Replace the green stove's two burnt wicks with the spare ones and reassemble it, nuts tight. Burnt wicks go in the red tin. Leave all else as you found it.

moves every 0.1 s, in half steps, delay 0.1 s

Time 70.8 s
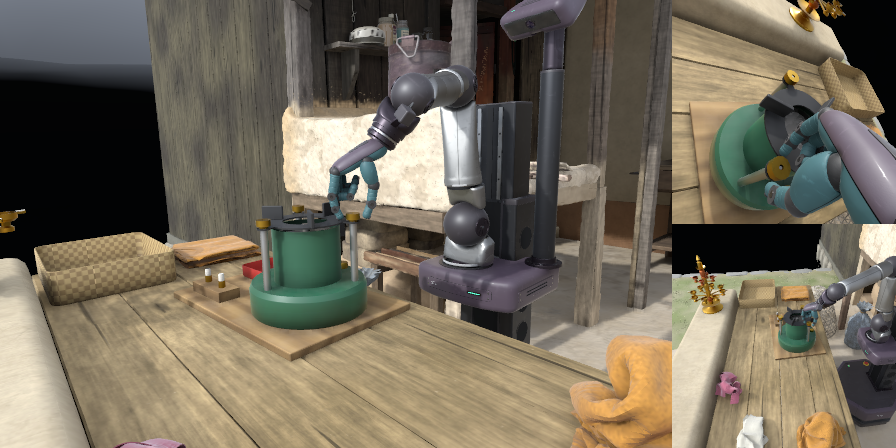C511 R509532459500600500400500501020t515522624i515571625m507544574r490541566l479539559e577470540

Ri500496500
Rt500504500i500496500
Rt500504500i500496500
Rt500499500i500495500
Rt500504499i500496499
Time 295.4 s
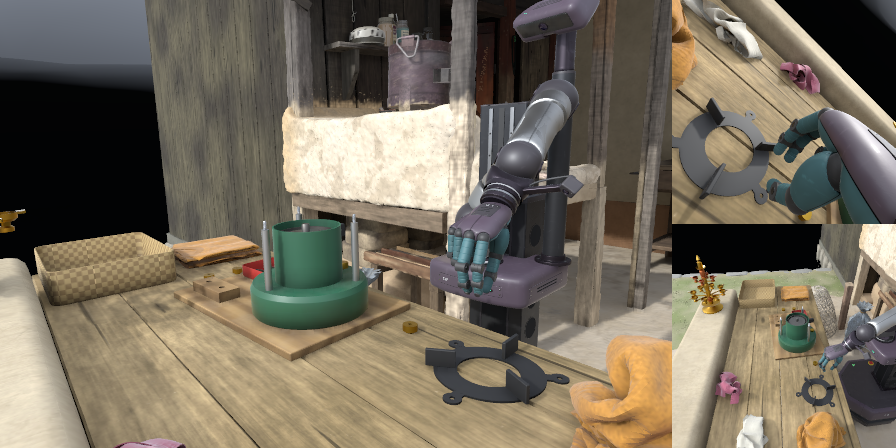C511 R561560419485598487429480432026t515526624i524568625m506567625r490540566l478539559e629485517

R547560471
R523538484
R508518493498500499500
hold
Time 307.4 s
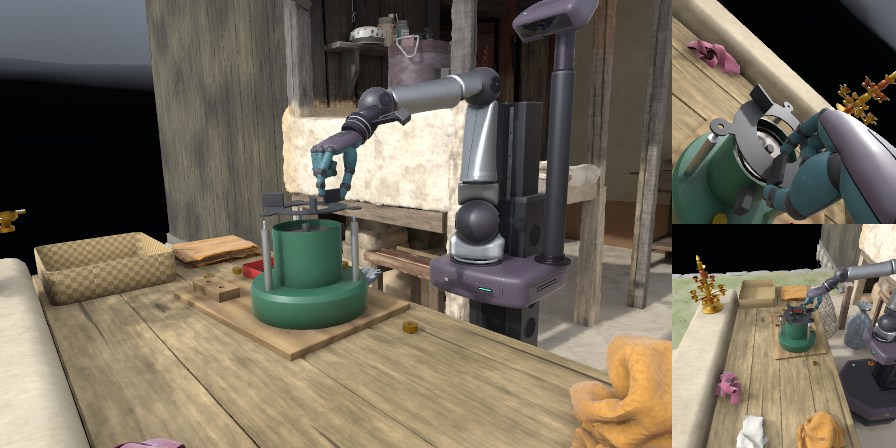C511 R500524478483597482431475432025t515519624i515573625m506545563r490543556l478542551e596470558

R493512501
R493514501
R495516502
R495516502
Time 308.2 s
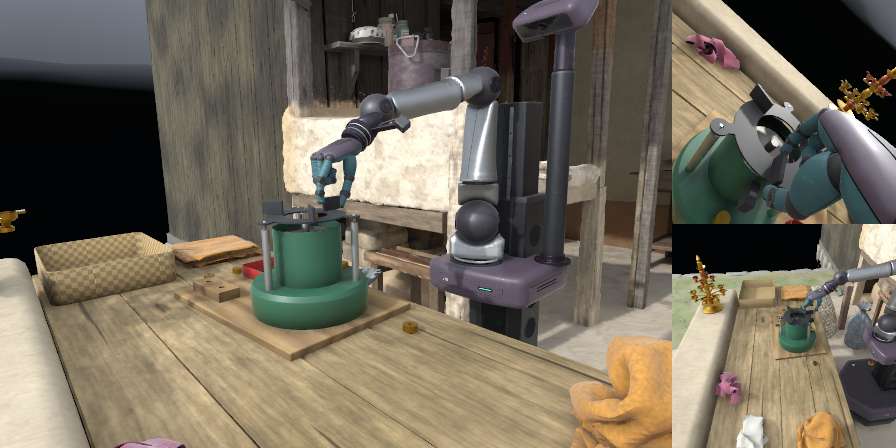C511 R499529478483597483430476433025t515519624i515573625m506545563r490543556l478542551e596470556

R495514502
Rt501524494
hold
hold
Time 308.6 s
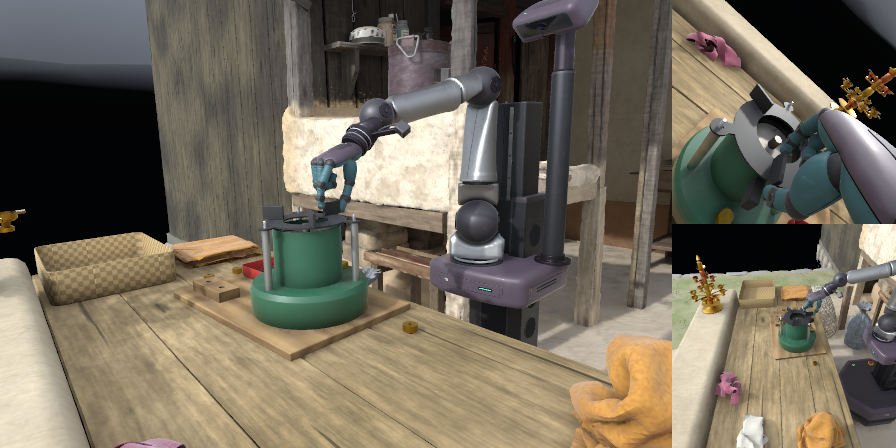C511 R499531478483597483430476433025t515519624i515573625m506545563r490543556l478542551e596470556

Rt501520496i503480495
R494500499500500500500t500508499i501491499
Rt500499500i500501500
R494498499t500497500i499503500
R495482502t500496500i500505500
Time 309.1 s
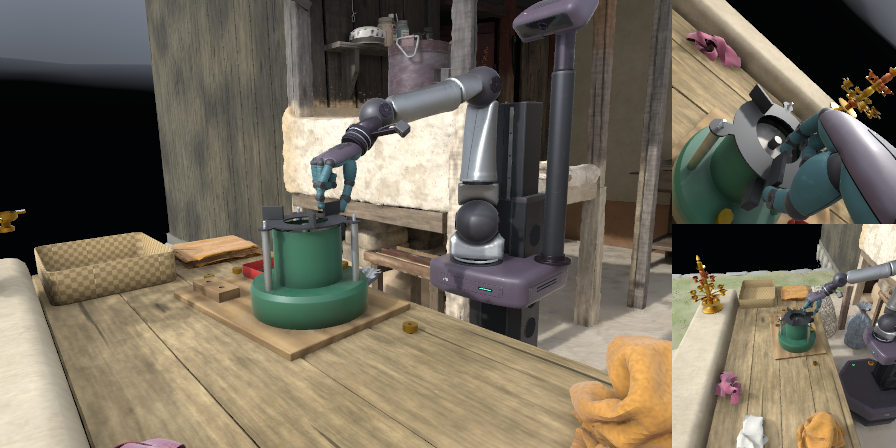C511 R499530478483597483430476433029t515516624i515575626m506545563r490543556l478542551e596470556

R494466504t500492500i500510500m500499504r500498504l500499503
R482462514501500498500i500507500m500498507
R467472529504500497500t500497500m500498507r500498507l501498506
R440498552505498494500m500500506l500499503
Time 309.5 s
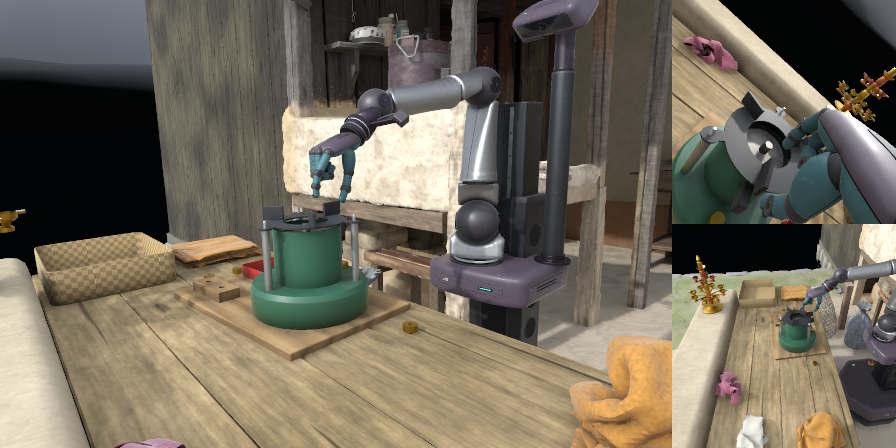C511 R497524480483597483430476433039t515509624i515583626m506543569r490541560l478540554e596470556

R421522569505498494500m500500505r500499504
R410542579505498494500r500500502l500500502
R408554583507498494500r500500502
R408560583508498493500r500500502e442512420
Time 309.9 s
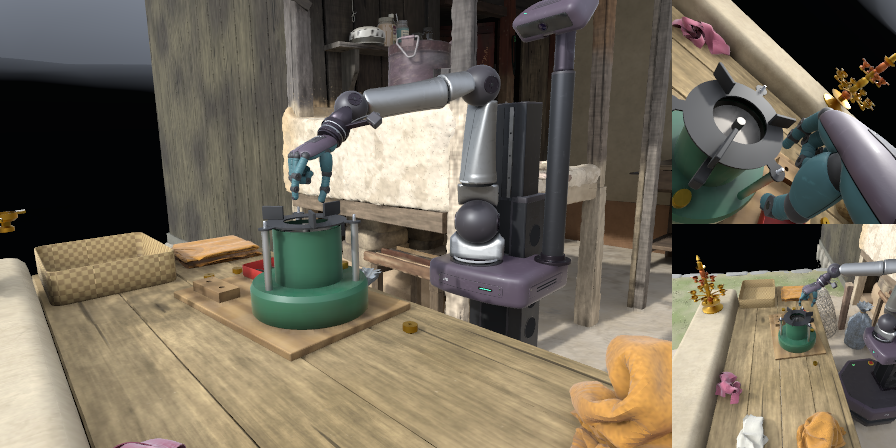C511 R484529493487598487430482431038t515510624i515583626m506543574r490540564l478539557e590470544

R410564584508498493500l501500502e429518425
R411566582507498494500e420524436
R411566582507498494500
R412568580507498494500
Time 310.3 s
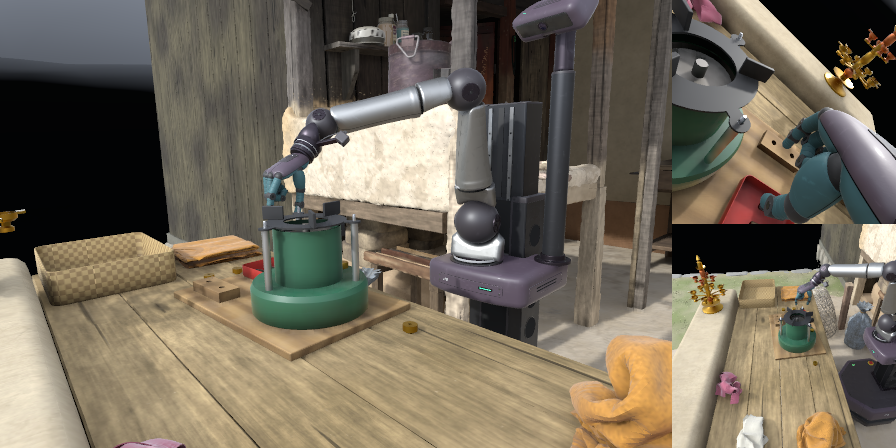C511 R469540508491599491430488430038t515510624i515583626m506543574r490540566l479539559e574475531

R414570579505498494500
R414572579505498494500
R415574577505498494500
R415576577507498494500e402554501
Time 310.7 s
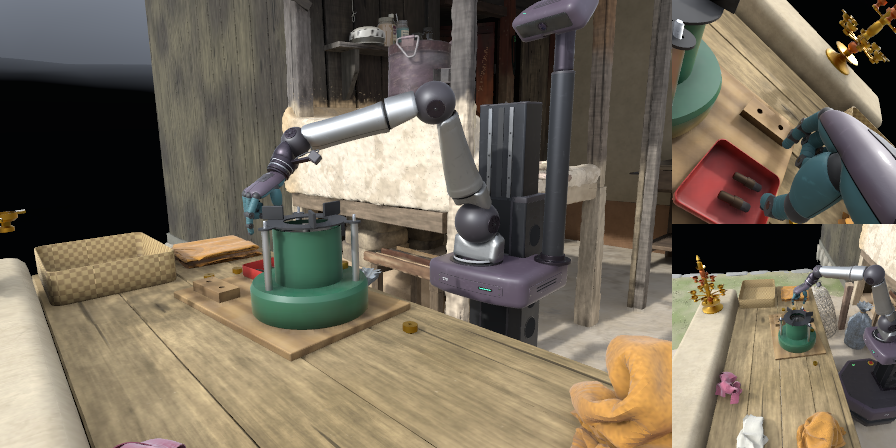C511 R454552522496600495431493428038t515510624i515583626m506543574r490540566l479539559e555483529

R418578576507498494500e404560508
R419580575506498496500e406564516
R423580570504498495500
R438574557504498495500
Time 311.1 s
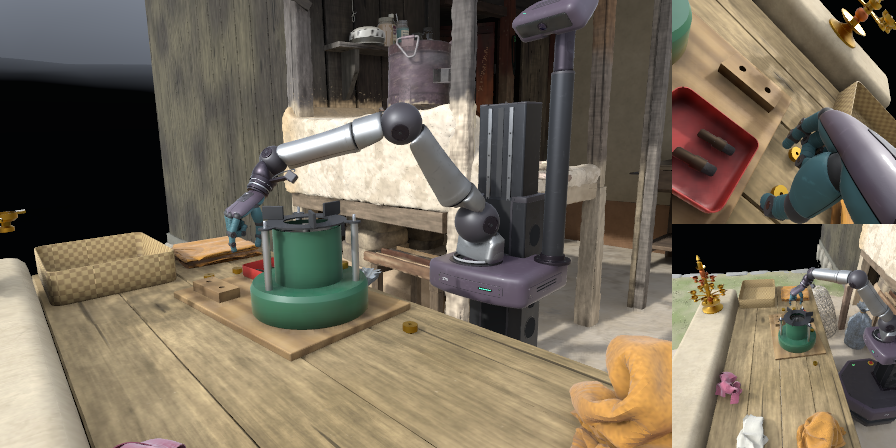C511 R441566536499600498431498427038t515510624i515583626m506543574r490540566l479539559e537495531

R456560541
R476538522
hold
hold
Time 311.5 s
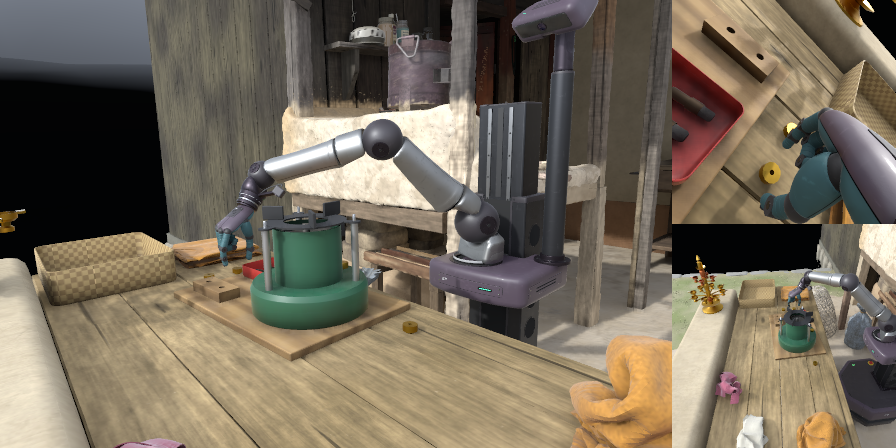C511 R435574541500600500432500427038t515510624i515583626m506543574r490540566l479539559e530501535

hold
R496504500t500506500i500495500
R496506500t500512500i500489500
R496508500t500507500i500492500
R496510500t500506499i501494499r500500499
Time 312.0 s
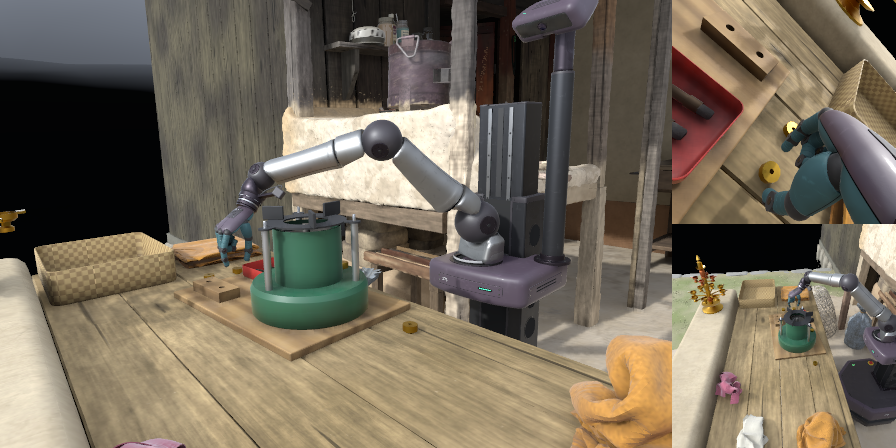C511 R435574541500600500432500427025t515519624i515575626m506543574r490540566l479539559e529501535

R497516501t500502500i500496500r499500500
R497524501t500503500r500500501
R497528501t500503500i500496500r500501500
R498528499t501513498i502486497m500500498r500501498l500500498
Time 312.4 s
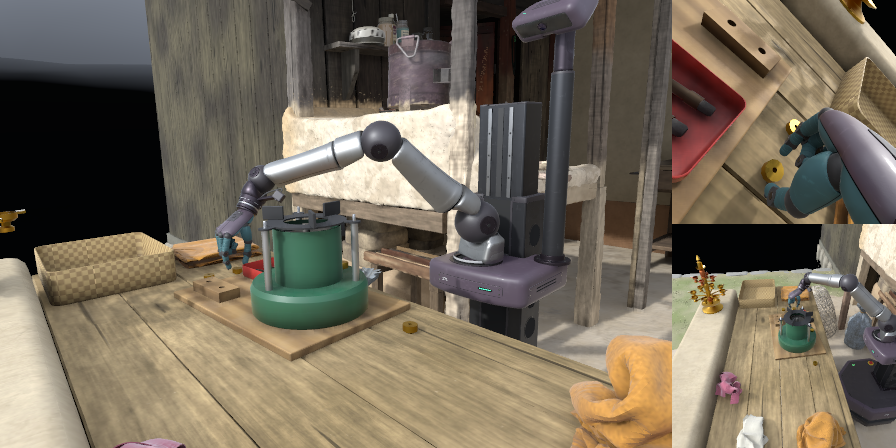C511 R435577541500600500432500427020t515522624i515571626m506543574r490540566l479539559e529502535

R498520499t500501500i500500499m500500501r500500499l500499500
Rm500500501r500499501
Rt500495501i499507501l500500501
Rr500500501
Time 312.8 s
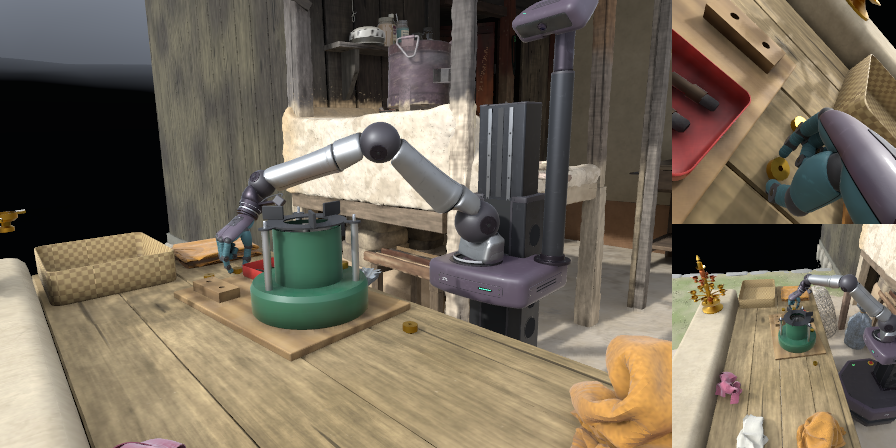C511 R435579541500600500432500427018t515523624i515571625m506543574r490540566l479539559e528503535

Ri500501500
hold
hold
R497504501
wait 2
R497504501t500506500i500497501
R497506501
Rt500506500i500496500
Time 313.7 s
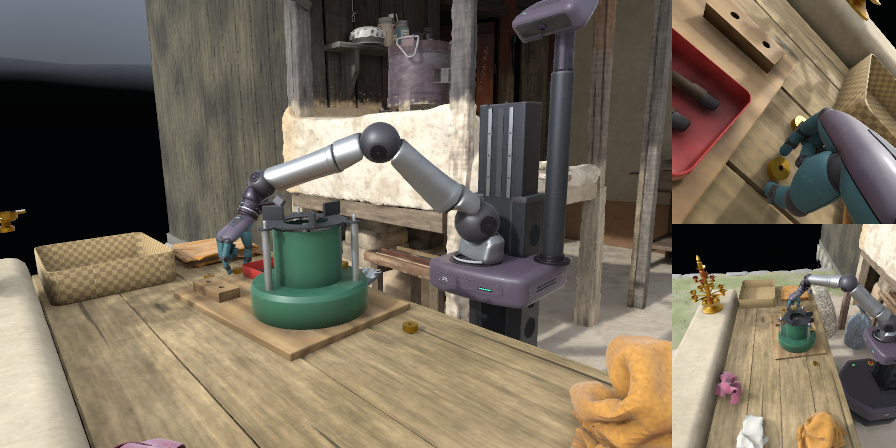C511 R435579541500600500432500427017t515525625i515571626m506543574r490540566l478539559e528503535

Rt500505500i500494500
Rt500505500i500494500
Rt500500499i500499500
Rt500504498i500496498m500500499r500500499
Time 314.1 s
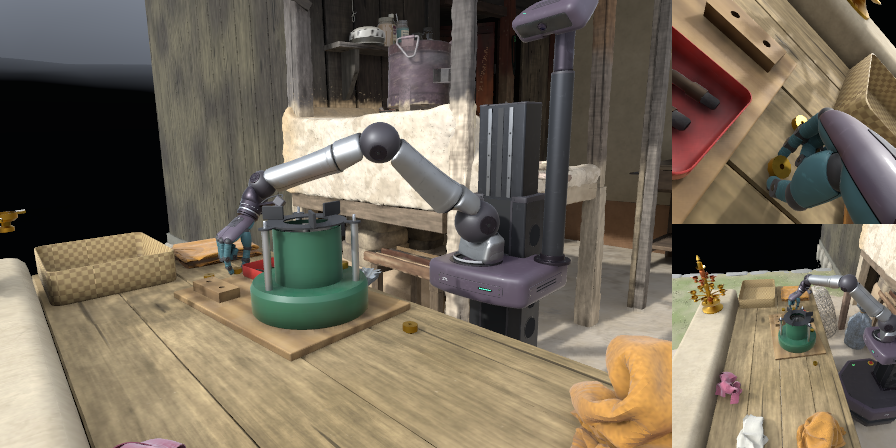C511 R435580541500600500432500427011t515529625i515567626m506543574r490540566l478539559e528503535

Rt501509497i501491497m500500497r500500497l501500498
Rt501512497i501489497
Rm500500497r500500497l501500497
Rm500500497r500500497
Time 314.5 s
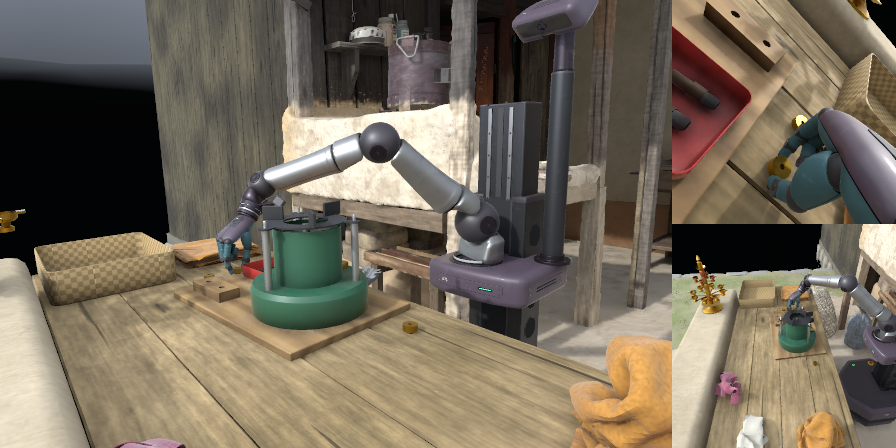C511 R435580541500600500432500427009t515530624i515566625m506543572r490540564l479539558e528503535

Rm500500497r500500497l501500498
Rm500500497r500500497l500500498
hold
Rm500500497r500501497l500500498
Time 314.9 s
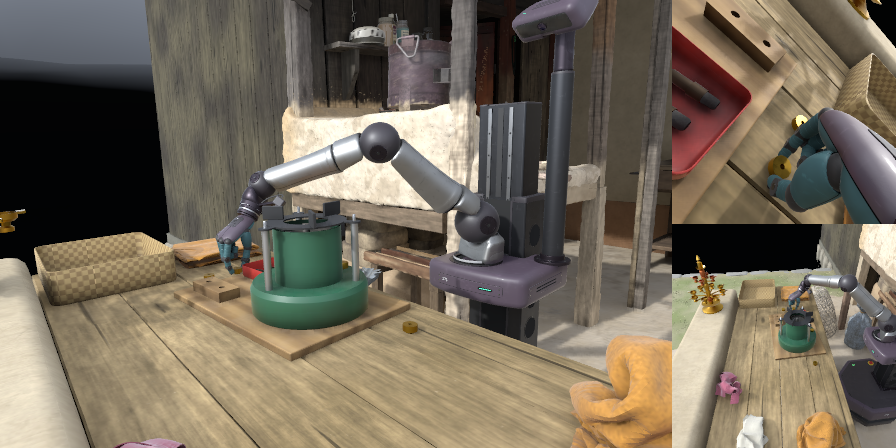C511 R435580541500600500432500427009t516530624i515566625m507543568r490540560l479539554e528503535

hold
Rm500500497r500501498l500501498
R498498499
R498482499t500510497m500501498r499501498
R502460496l500501499
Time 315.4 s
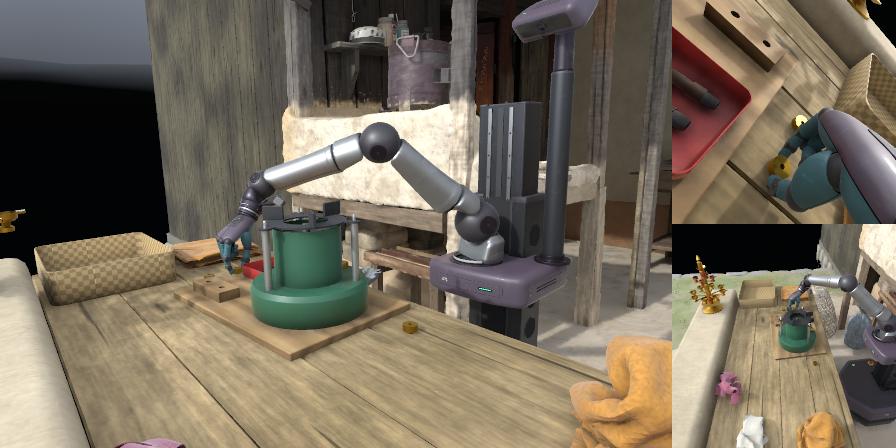C511 R435579541500600500432500427009t516530624i515566625m507543564r490541558l478540552e529502535

R516438481e538464480
R534420461i502489497m500501499r500502499l500501499
R549414441
R559412430
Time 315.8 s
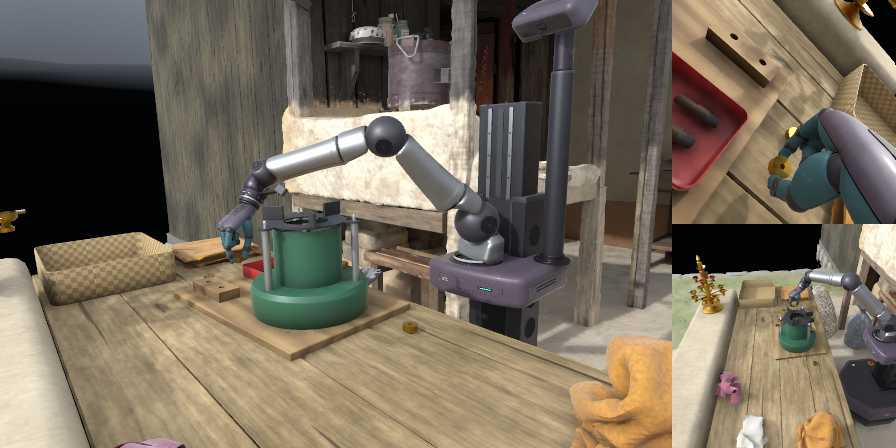C511 R439568537500600500432500427010t515530624i515566625m507545563r490542556l478541551e536495531

R565414427
R569416424501498498500
R570418422e598448480
R570420420e598452484
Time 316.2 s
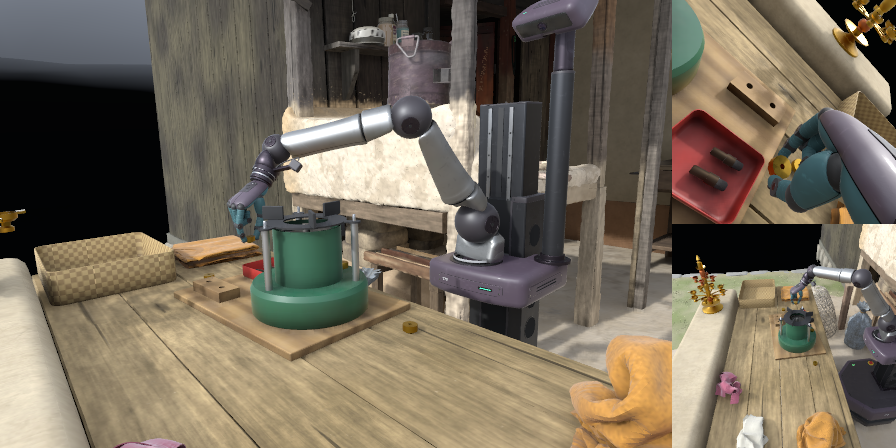C511 R451552524500600500432500427010t515530624i515566625m507545563r490543556l478542551e552485527

R571422419e599456491
R571424419500498500500e598458502
R574428418e595464509
R575430416
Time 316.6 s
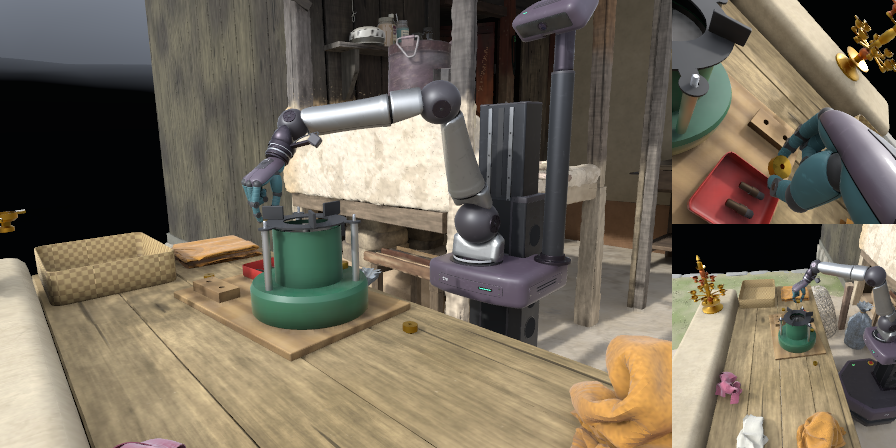C511 R464538509500600500433500426010t515530624i515566625m507545563r490543556l478542551e568478526

R575438416
R571448419498498499500
R557474434
R540498452
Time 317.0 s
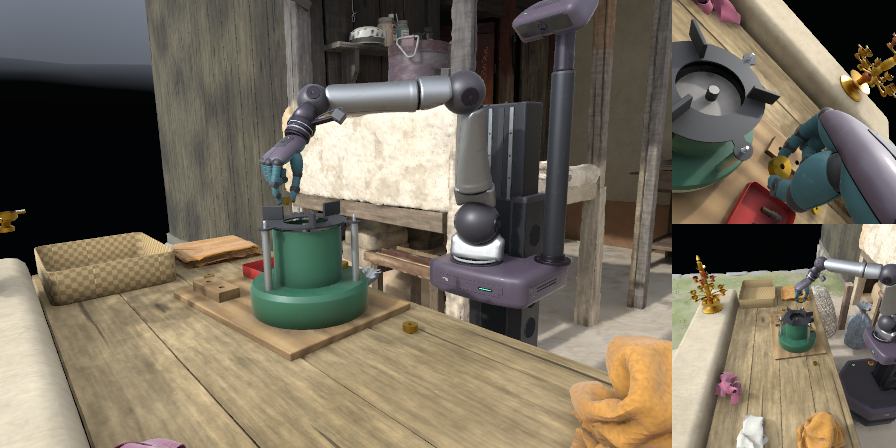C511 R478527494500600500433499425010t515530624i515566625m507545563r490543556l478542551e580474529

R519510474
R506508487
R499506497501500498500
hold
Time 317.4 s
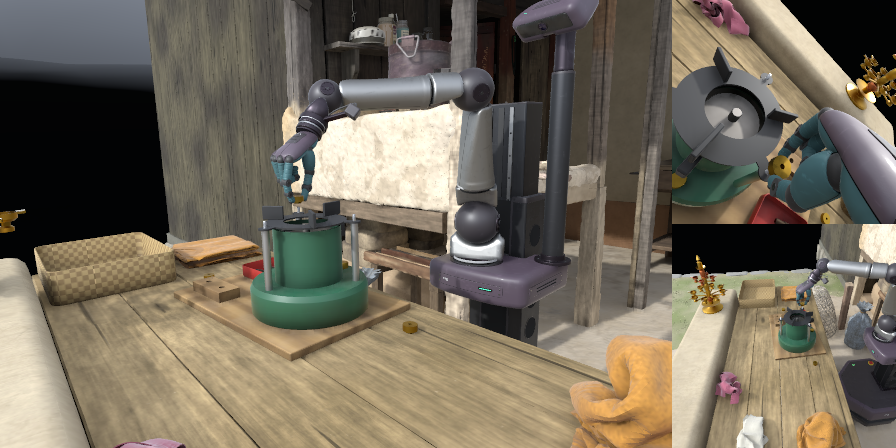C511 R482527489500600499433500425010t515530624i515566625m507545563r490543556l478542551e582474530

hold
hold
R496502500
R494504499
R494508499
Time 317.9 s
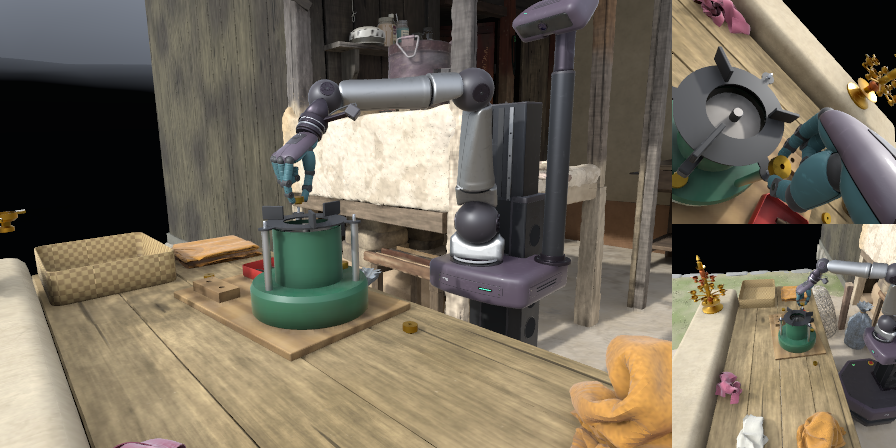C511 R482528489500600500434500425010t515530624i515566625m507545563r490543556l478542551e582474529

R496512500
R497514501
R497516501
R496516500
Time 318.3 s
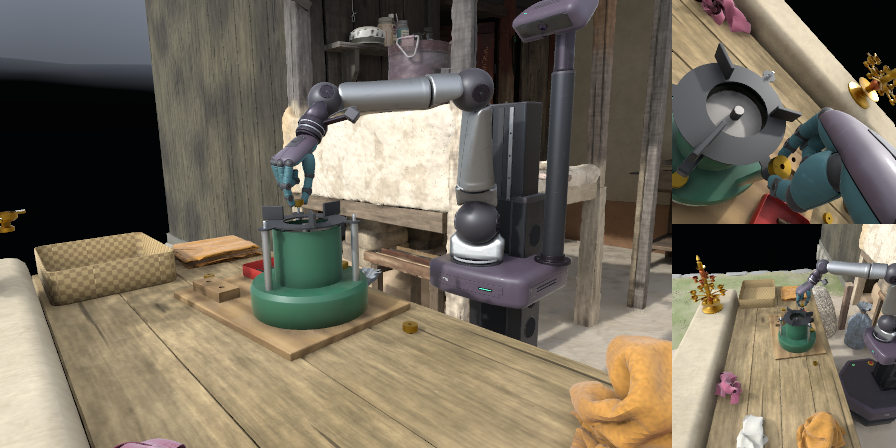C511 R482530489500600500434500425010t515530624i515566625m507545563r490543556l478542551e582474529

R496516500
R496512500
hold
R496504500
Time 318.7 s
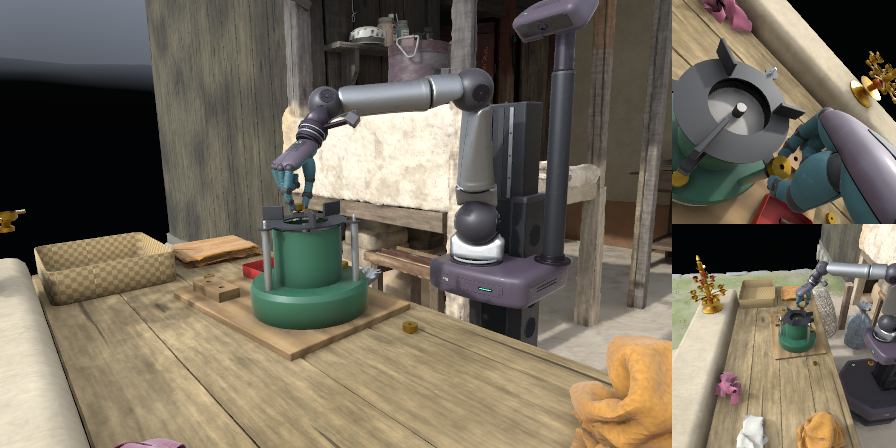C511 R482531489500600500434500425012t515528624i515566625m507545563r490543556l478542551e582474529

hold
hold
Rt500506499i501494499
R496502500t500501500i500499500
Rt500499500i500501500
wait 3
R496502509
R497500521
R497500534
R496502538
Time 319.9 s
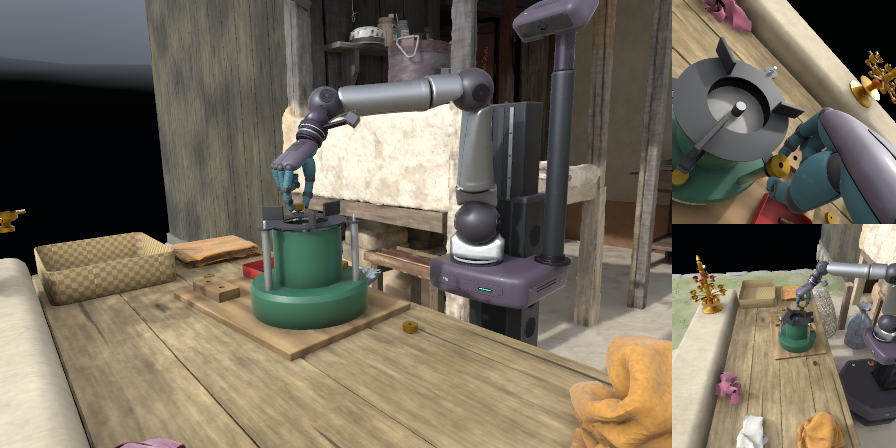C511 R482531491500600500434500425015t515528624i515570626m507545563r490543556l478542551e582473531

R475502506i501493499e493504486
R460502468i501491499e475514459
R473504459i501492498e487512467
R499504473t500499500i500499500m500499504r500499502l500499501
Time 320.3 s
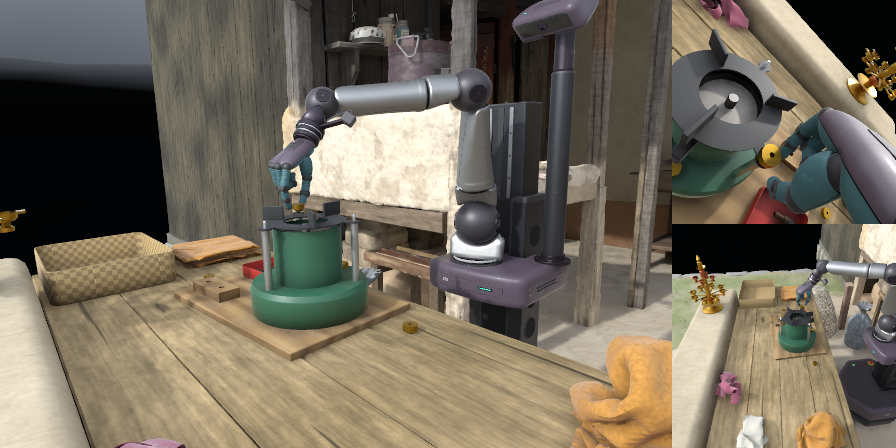C511 R478531491500600500434500425012t515528624i516565625m507545563r490543556l478542551e578475526

R521502483i499502500m500499505
R526502477m500500502l500500501
R519502465t505503500m500500502r500500502l501500502
R511504461t506505500
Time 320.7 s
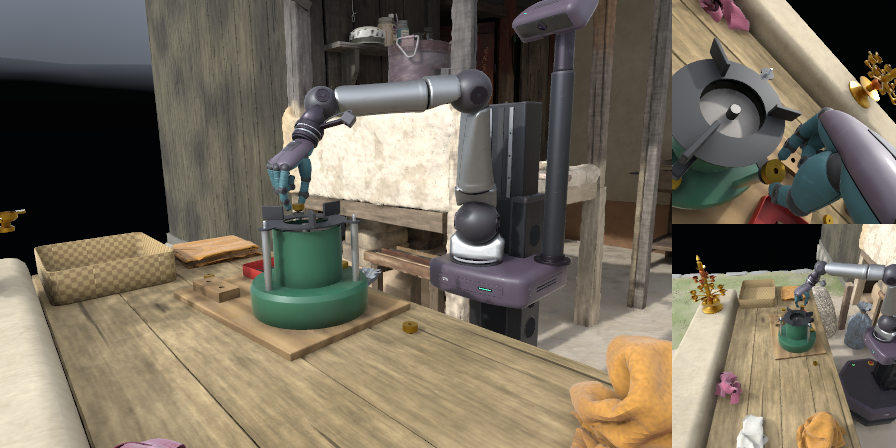C511 R481531488500600500433500425018t511522624i515566625m507544566r490542558l478541552e581475527

R520504494t506508499r500500502
R533504533t503510499l500500501
R519500544t500505499m500500501r500499501l500500502
R494502528t498499500i500500501m500500502r500500502
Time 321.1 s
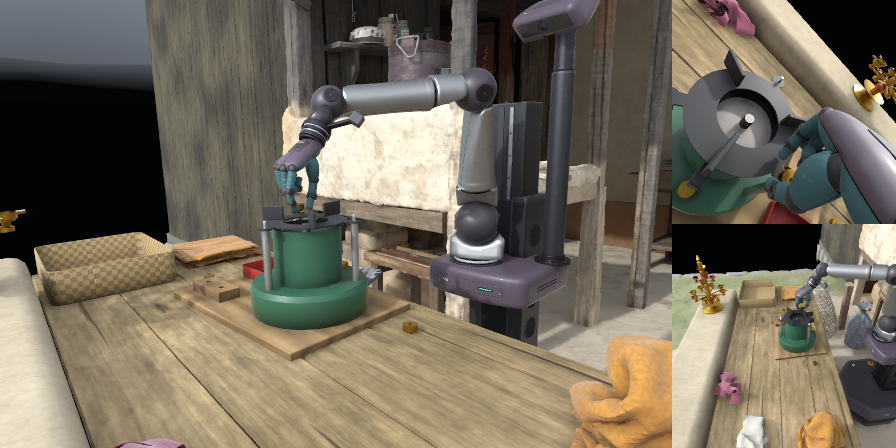C511 R486531488500600500433500425011t517529624i515566625m507544568r490542560l478541554e585473532

R471504515r500500502
R466504521i500499500m500500502r500500502l500500502
R474504536t499498500m500500502r500500502
R483504541i500496499
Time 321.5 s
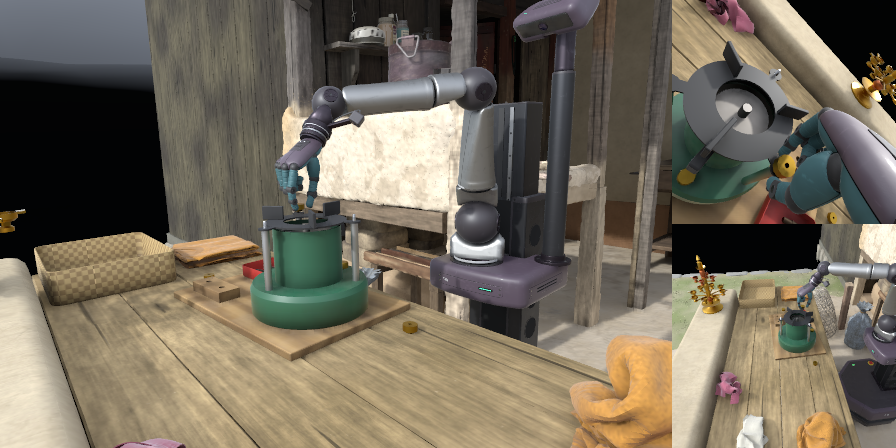C511 R483531491500600500434500425015t516527624i515572626m507544570r490542562l478541556e582473530

R472502507i500493498m500500502r500499501l501499501
R460502468i500491498r500499501e475516459
R472504456i500492498
R499504473i500499500m499500501r500499501l500499501
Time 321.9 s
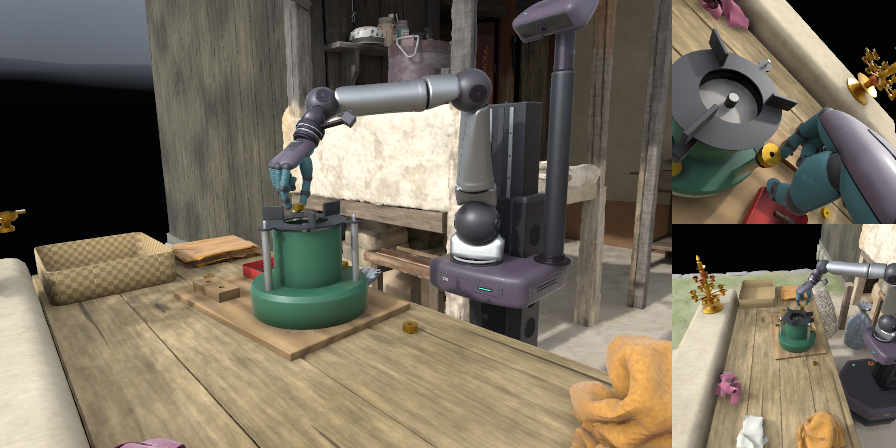C511 R478531491500600500434500425013t515526624i515566625m507544572r490541564l479540558e578476526

R520502485i500502501m499500501r500499501
R527502480t503503500r500500501
R519504465m500500501
R511504461t505505500
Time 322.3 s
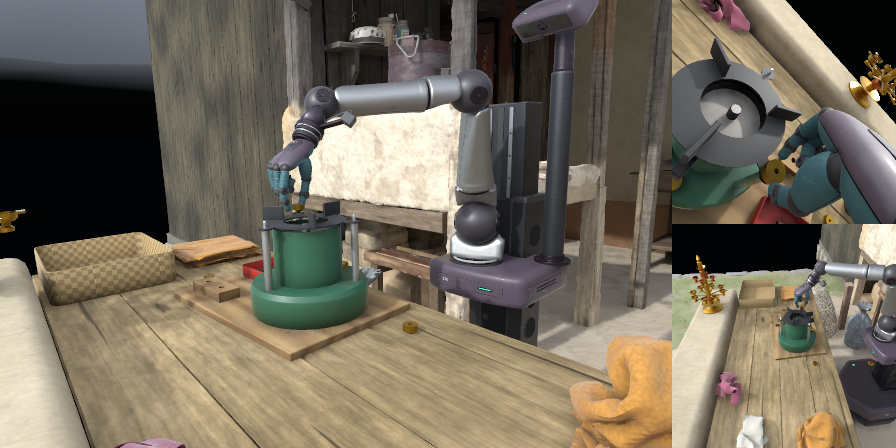C511 R481531488500600500433500425018t512522624i515567625m506544573r490540565l478539559e581475527

R520504494t506507500
R531502532t503509499
R519502544t501504499
R494502528t499499500r500500501l501500501
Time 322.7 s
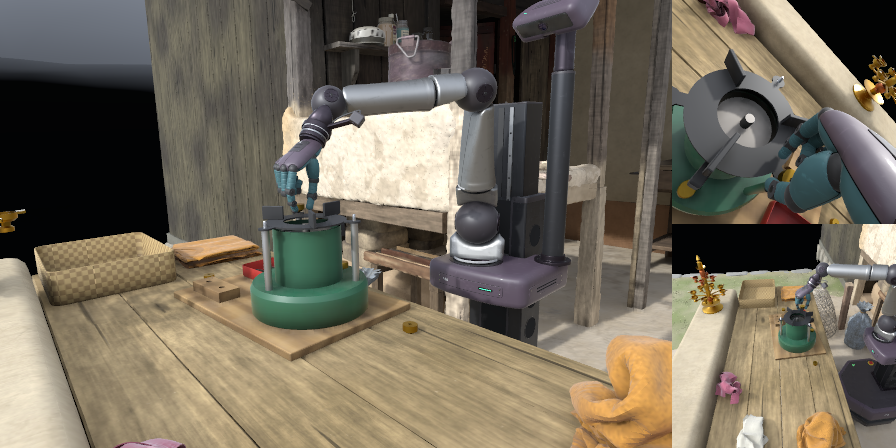C511 R486531488500600500433500425012t517528624i515567625m506544573r490540565l478539559e585473532

R471504515t498498500m500500501
R466504521t498498500
R474504536
R483504541i499496499
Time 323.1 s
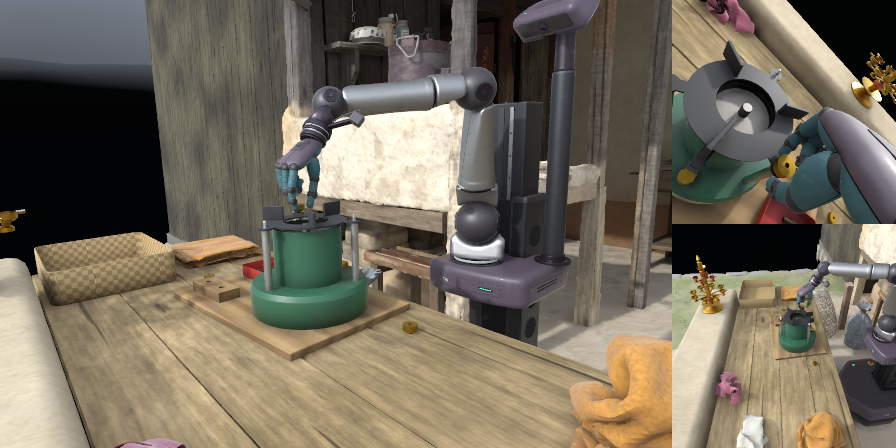C511 R483531491500600500434500425016t515527624i515572626m506544574r490540566l479539560e583473530

R472502507i500493499
R460502468i501491498e476516458
R472504456i501492499
R497504472i500499500
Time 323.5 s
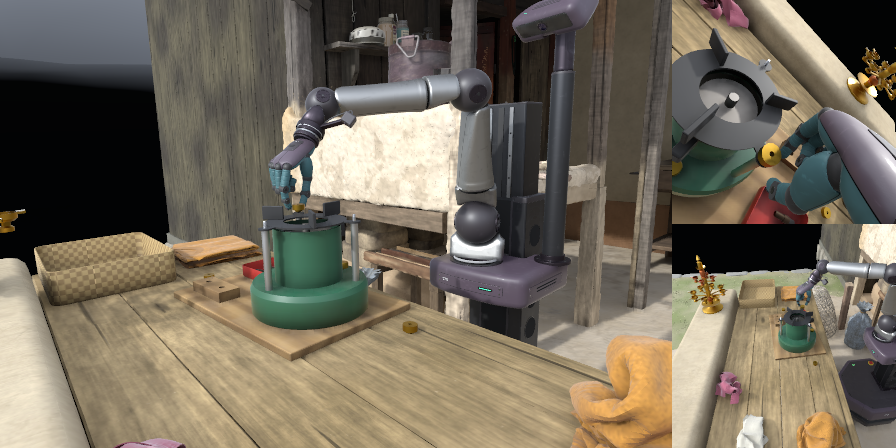C511 R478531491500600500434500425013t515527624i515566625m506544574r490540566l479539560e578476525

R520502485i499502500
R527502480
R519504465t504502500i500502500
R511504461t505504500
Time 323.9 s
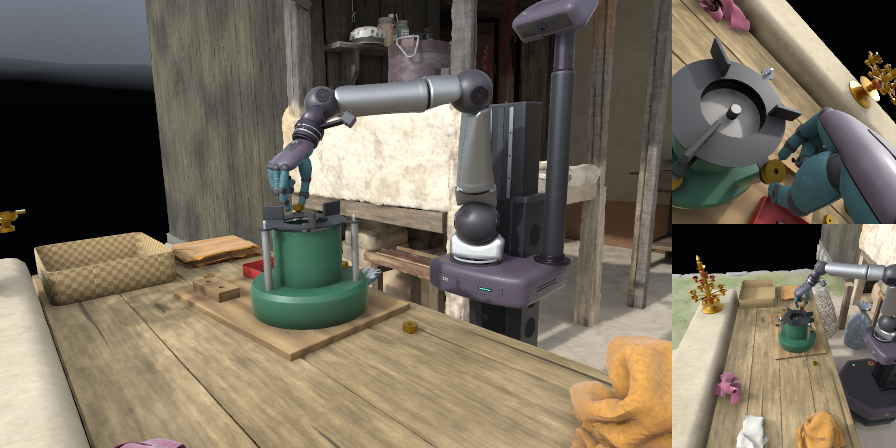C511 R481531488500600500433500425018t511522624i515567625m506544574r490540566l479539560e582475527

R520504494t506507500
R533502533t504509499
R519500544t501504499
R494502528t499500500
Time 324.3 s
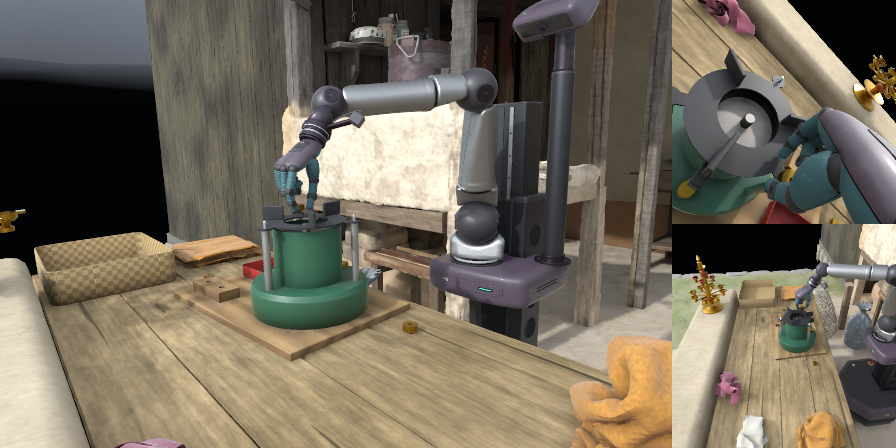C511 R486531488500600500434500425012t517528624i515567625m506544574r490540566l479539560e586473532

R471504515t498498500
R466504521i499499500
R474504536
R481504540i499496500
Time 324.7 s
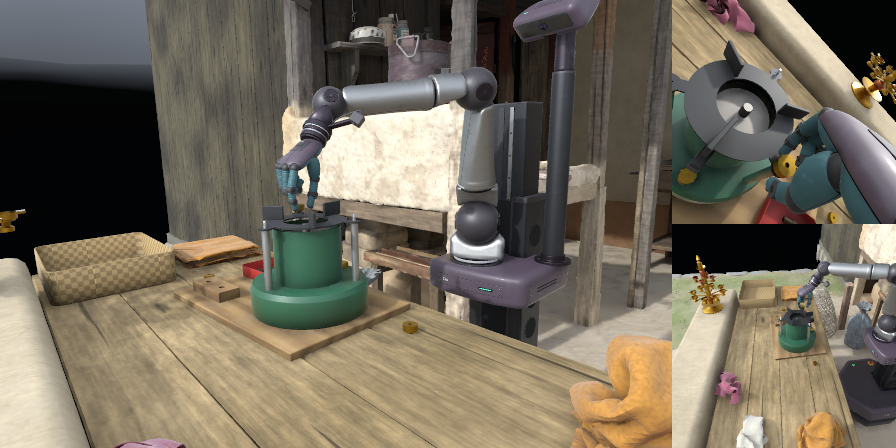C511 R483531491500600500434500425016t516527624i515572626m506544574r490540566l479539560e583473530

R472504507i499493499
R460504468i500490499e475516459
R472504456i501492499e486512465
R498504471i500499500e511500492
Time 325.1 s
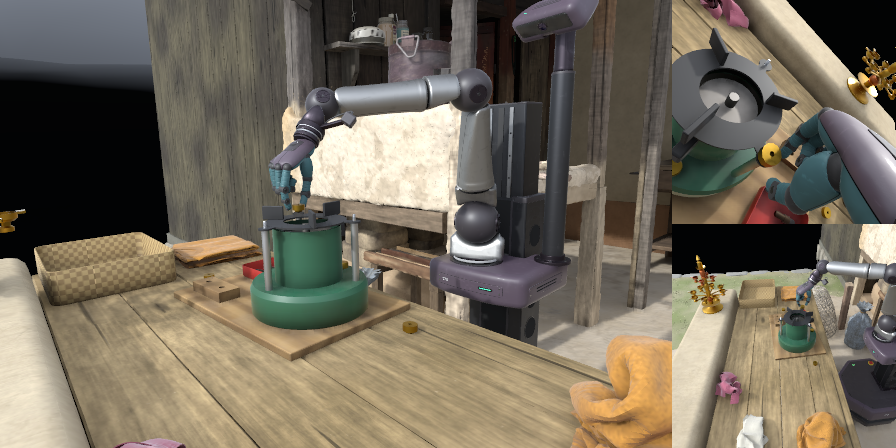C511 R478531491500600500434500425013t516527624i515566625m506543574r490540566l479539560e578476525

R521502483t500501500i500502500e529490514
R527502480e532490517
R518502466t504503500
R509502462t505505500i500501500
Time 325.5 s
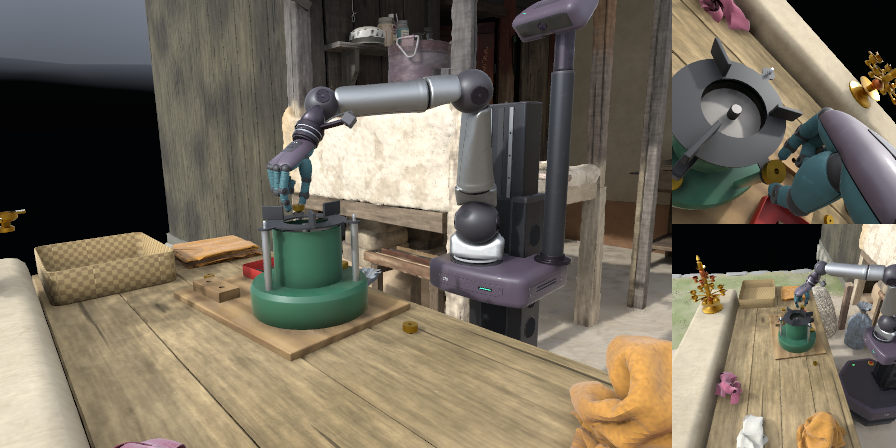C511 R481531488500600500434500425018t511522625i515566625m506544574r490540566l479539560e582475526

R520502494t505507499
R533504533t504509499
R519502544t501505499
R494502528t499500500
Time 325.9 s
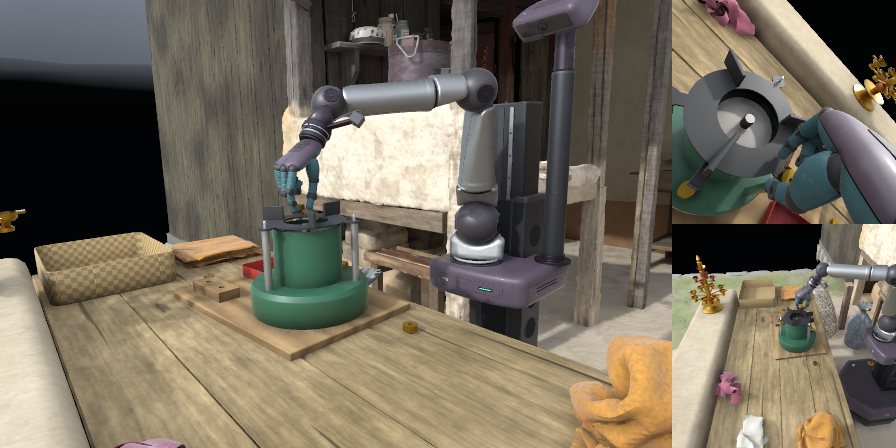C511 R486531488500600500433500425012t517528624i515567625m506544574r490540566l479539560e586473531

R471504515t498498500
R466504521
R474502536i499499500
R486502544
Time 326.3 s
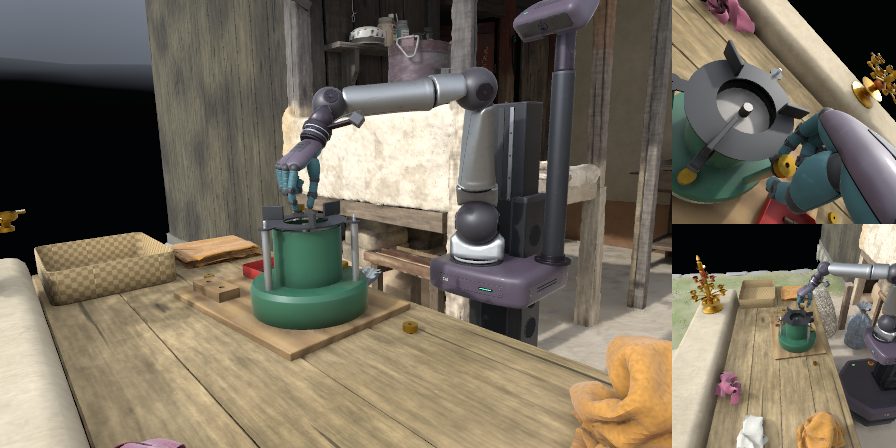C511 R483531491500600500434500425016t516527624i515572626m506544574r490540566l479539560e583474529

R495504535i499493499
R497504521i500490498
Ri501490498
Ri501492499
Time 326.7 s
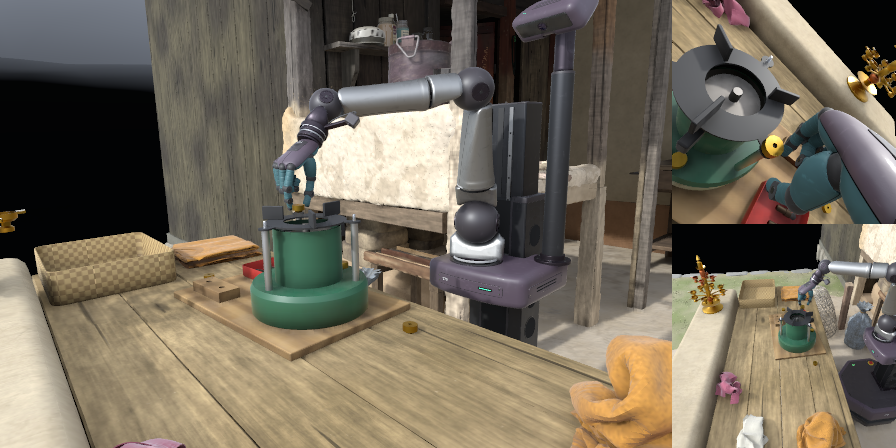C511 R482531497500600500433500425015t515527624i514569625m506543574r490540566l479539560e583473531

hold
R494502493
R475504468
R459504446i500501500
